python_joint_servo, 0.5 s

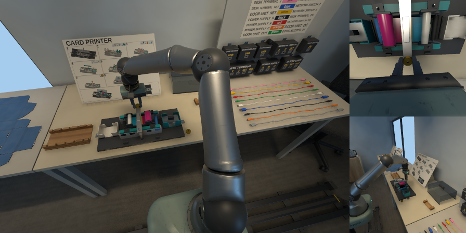R joints 12 50 56 86 -44 68 -131, 578 219 110, 0 0 -100, -4 100 0, 23. Torso joints 445. Base. Head -11 50. Camera 8 135 672, 62 -13 -77, -20 -98 0
arm.servo_j([0.214, 0.873, 0.985, 1.502, -0.762, 1.184, -2.282])
arm.gripper.move(0.023)
torso.move(0.445)
base.move(0.000, 0.000, 0.000)
head.move(-0.200, 0.880)

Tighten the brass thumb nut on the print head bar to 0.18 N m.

arm.servo_j([0.163, 0.822, 0.880, 1.501, -0.671, 1.141, -1.854])
arm.gripper.move(0.000)
